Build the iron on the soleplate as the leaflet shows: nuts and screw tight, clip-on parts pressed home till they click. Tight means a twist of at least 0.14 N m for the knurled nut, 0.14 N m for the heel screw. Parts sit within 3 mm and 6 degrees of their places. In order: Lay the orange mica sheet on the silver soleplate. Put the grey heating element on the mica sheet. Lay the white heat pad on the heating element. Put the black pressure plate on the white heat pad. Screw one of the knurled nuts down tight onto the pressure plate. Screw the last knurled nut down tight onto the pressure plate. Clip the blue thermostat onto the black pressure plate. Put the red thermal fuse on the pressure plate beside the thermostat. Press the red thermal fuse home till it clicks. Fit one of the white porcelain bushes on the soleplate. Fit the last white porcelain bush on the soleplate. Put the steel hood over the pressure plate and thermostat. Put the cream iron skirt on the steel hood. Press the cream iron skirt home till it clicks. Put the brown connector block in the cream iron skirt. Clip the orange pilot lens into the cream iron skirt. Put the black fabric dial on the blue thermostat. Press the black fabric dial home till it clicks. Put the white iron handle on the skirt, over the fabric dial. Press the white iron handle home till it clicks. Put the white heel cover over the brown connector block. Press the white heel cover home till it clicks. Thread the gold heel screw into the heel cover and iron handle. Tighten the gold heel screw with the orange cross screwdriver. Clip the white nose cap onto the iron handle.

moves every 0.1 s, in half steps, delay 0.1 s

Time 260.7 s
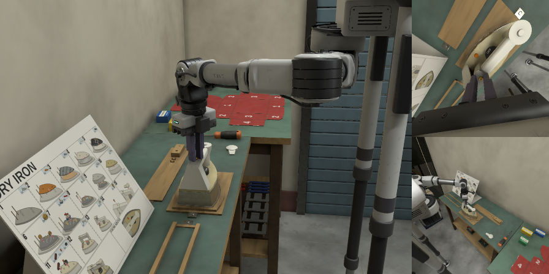C520 R492611518501600500568499573015e552541451

R500500500500378500500e502488502
R500500500500376500500
R500500500498376500500
R500500500498378500500
R500500502498378500500e497484505
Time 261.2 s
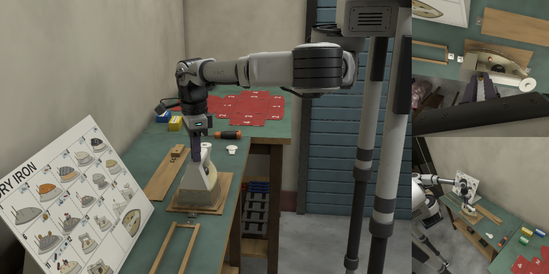C520 R492611517501600500467500594015e552537452

R500500500500378500500
R500500500500380500500
R500500500500400500500
R500500500498428500492
R500500500498460500500
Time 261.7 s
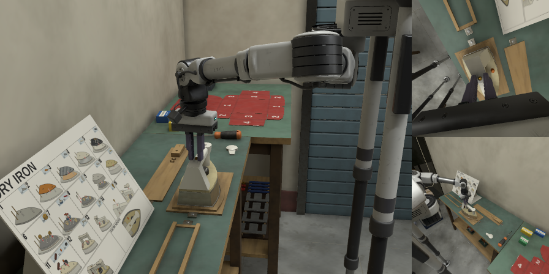C520 R492611518501600500403501525015e552532453

hold
hold
hold
hold
R498500500500504500497
R498500500502524500500
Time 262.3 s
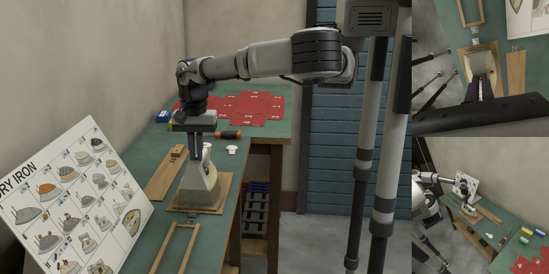C520 R493611518501600499401501514008e552531454

R498500500502550500500
R498500500500584502500
R498500500500610502500
R498500500500622500500e501528492
R498500500502624500500
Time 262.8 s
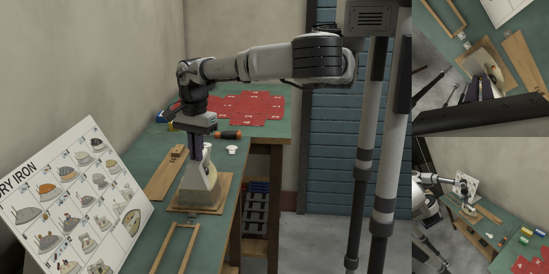C520 R493611518501600500422501562008e552533453

R498500500502624500500
R498500500502624500500
R498500500500624500500
R500500500500624500500
R500500500502626500500
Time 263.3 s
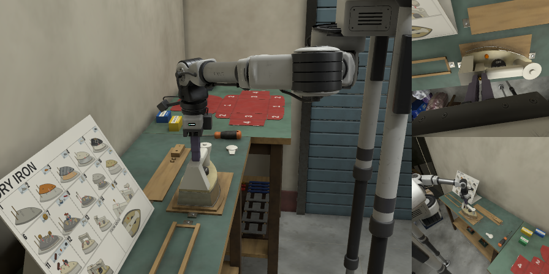C520 R493611518501600500518500598008e552539452

R500500500502626500500
R500500500502624500500
R500500500500624500500
R500500500502624500500e500520498
R500500500502624498500
